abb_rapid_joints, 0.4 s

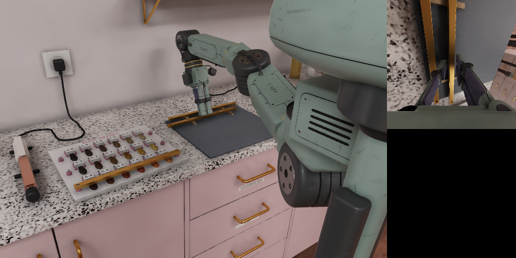R joints 32 102 -108 32 -69 114 90, 805 -202 39, -40 1 -92, -92 3 40, 20. Torso joints 565. Base. Camera 0 416 476, 73 -52 -45, -58 -82 1
MoveAbsJ [32.1,101.8,-107.9,31.8,-68.8,114.5,90.0], vmax, fine, tool0;
g_MoveTo 20.5;
Set_torso [564.6];
Set_base [0.0,0.0,0.0];

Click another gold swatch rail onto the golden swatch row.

MoveAbsJ [39.5,104.6,-105.0,45.3,-67.2,108.0,96.1], vmax, fine, tool0;
Set_base [-0.1,-0.1,0.0];
